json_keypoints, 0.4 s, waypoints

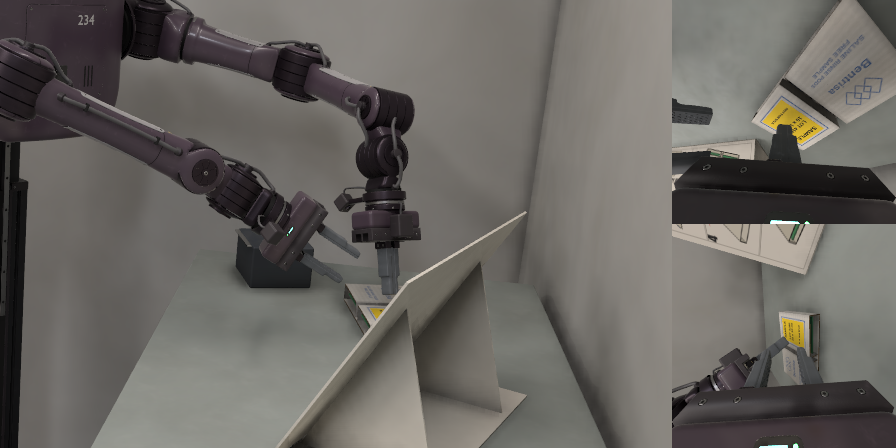R 638 149 114, 57 65 -50, -33 -39 -86, 36. L 681 223 72, 32 -15 -94, 18 98 -10, 0. Base. Camera 1617 -1197 617, -58 78 -26, 78 62 10
{"right": {"points": [569.6, 70.6, 174.7, 647.0, 159.4, 138.6, 628.7, 137.7, 89.9]}, "left": {"points": [642.7, 240.9, 184.8, 682.6, 232.4, 71.5, 678.9, 212.8, 73.4]}, "base": [0.0, 0.0, 0.000]}

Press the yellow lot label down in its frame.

{"right": {"points": [565.9, 67.7, 189.0, 645.6, 159.2, 158.8, 622.7, 132.1, 98.1]}, "left": {"points": [629.5, 309.4, 229.1, 674.4, 328.3, 113.0, 660.6, 253.7, 120.5]}}
